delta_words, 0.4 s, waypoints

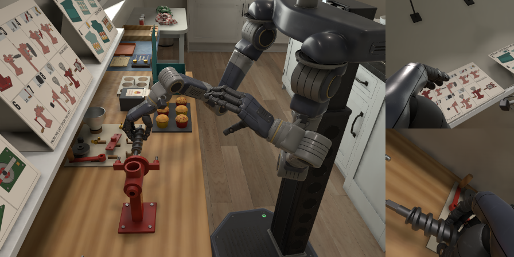R -174 633 928, 0 100 -5, -100 -1 -5, 27, tips 15 27 124, 19 69 126, 4 70 124, -13 67 122, -28 69 110. L 80 400 706, -80 40 44, 37 92 -14, 96, tips 15 12 123, 21 -106 124, 4 -106 125, -13 -107 122, -28 -104 102. Base. Camera 781, 1 54 84, 100 -2 0

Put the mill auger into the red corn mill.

R right 13 up 19 near 31 tipaway 0 close 15t504533487i501476491m500498499r501495498l500500500 L near 1 tipaway 0 B500500500
